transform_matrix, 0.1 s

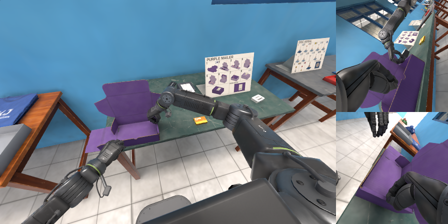R 518 -57 868, -3 -10 -99, 29 95 -10, 0, tips 11 32 103, 17 37 102, 4 41 103, -10 43 103, -23 42 92. L 398 114 892, 57 -22 -79, -51 66 -56, 0, tips 12 -36 104, 18 -43 106, 3 -41 105, -10 -42 102, -23 -44 91. Base. Camera 128 -21 1375, 65 -19 -74, -27 -96 0
right matrix: -0.956 0.290 -0.034 0.518 0.292 0.951 -0.098 -0.057 0.004 -0.104 -0.995 0.868; gripper: 0.000; thumb: 0.011 0.032 0.103; index: 0.017 0.037 0.102; middle: 0.004 0.041 0.103; ring: -0.010 0.043 0.103; little: -0.023 0.042 0.092
left matrix: -0.640 -0.511 0.573 0.398 -0.722 0.656 -0.221 0.114 -0.263 -0.555 -0.789 0.892; gripper: 0.000; thumb: 0.012 -0.036 0.104; index: 0.018 -0.043 0.106; middle: 0.003 -0.041 0.105; ring: -0.010 -0.042 0.102; little: -0.023 -0.044 0.091
base: 0.000 0.000 0.000

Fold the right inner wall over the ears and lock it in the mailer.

right matrix: -0.951 0.306 -0.041 0.517 0.309 0.948 -0.079 -0.050 0.014 -0.087 -0.996 0.873; thumb: 0.017 0.059 0.087; index: 0.016 0.027 0.096; middle: 0.004 0.037 0.100; ring: -0.009 0.037 0.100
left matrix: -0.641 -0.493 0.589 0.402 -0.727 0.635 -0.260 0.130 -0.246 -0.595 -0.765 0.883; thumb: 0.012 -0.038 0.103; index: 0.017 -0.039 0.104; middle: 0.004 -0.040 0.104
